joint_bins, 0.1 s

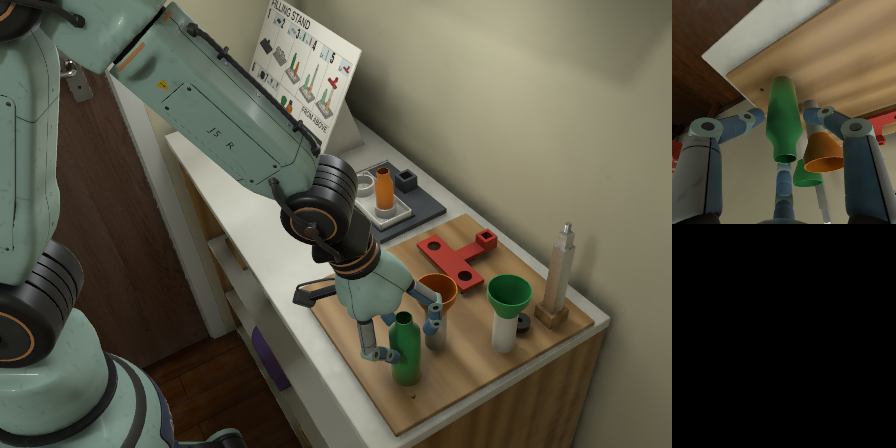R joints 26 7 129 17 17 -70, 370 -189 105, 29 -13 -95, 84 50 19, 51, tips 0 -34 146, 29 17 147, -29 17 146. Torso joints 213. Base. Camera 115 -603 714, 31 70 -65, 87 -48 -11

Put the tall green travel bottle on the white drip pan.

128 129 128 129 127 127 92 128 128 128 128 128 128 128 128 128 128 128 128 128
